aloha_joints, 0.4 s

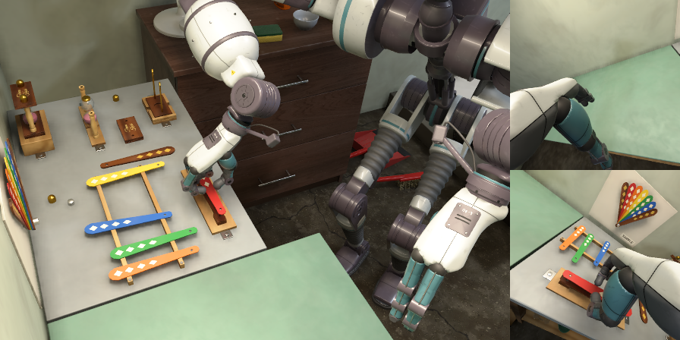R joints -25 128 52 127 59 -78 108, 677 -247 43, -3 -3 -100, 87 -49 -1, 7, tips 24 38 133, 26 76 135, 9 55 79. L joints 110 52 -47 109 62 -97 43, 772 273 250, 0 0 -100, -100 0 0, 119, tips 22 14 152, 30 -130 154, 6 -130 154. Torso joints 289. Base. Camera 1324 327 920, -60 -41 -68, -60 80 5
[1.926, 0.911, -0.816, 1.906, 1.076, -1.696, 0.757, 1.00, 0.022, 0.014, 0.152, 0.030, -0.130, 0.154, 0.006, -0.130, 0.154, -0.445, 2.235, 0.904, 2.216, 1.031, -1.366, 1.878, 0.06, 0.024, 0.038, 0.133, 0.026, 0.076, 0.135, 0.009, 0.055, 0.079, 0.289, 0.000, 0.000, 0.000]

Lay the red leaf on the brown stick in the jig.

[1.926, 0.911, -0.816, 1.906, 1.076, -1.696, 0.757, 1.00, 0.022, 0.014, 0.152, 0.030, -0.130, 0.154, 0.006, -0.130, 0.154, -0.460, 2.240, 0.895, 2.214, 1.012, -1.358, 1.892, 0.00, 0.025, 0.043, 0.131, 0.027, 0.072, 0.134, 0.009, 0.056, 0.079, 0.289, 0.000, 0.000, 0.000]
